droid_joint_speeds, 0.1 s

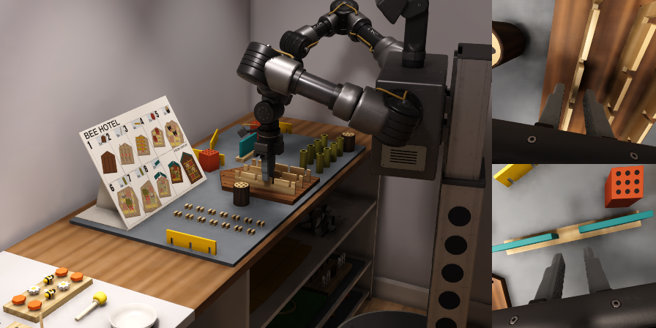R joints 119 46 -125 116 -66 -7 -12, 544 -354 884, 33 -7 -94, -21 -98 0, 26. L joints 110 0 -118 105 -58 12 1, 455 23 825, 0 0 -100, -22 -98 0, 26. Torso joints 620. Base. Camera -46 2056 1681, 25 -90 -36, -96 -27 0

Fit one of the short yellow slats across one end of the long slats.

[0.00, -0.01, 0.00, -0.01, 0.00, 0.00, 0.00, 0.76, 0.37, 0.19, 0.22, 0.10, -0.16, 0.39, -0.04, 0.76, -0.001, 0.000, 0.000, 0.00]
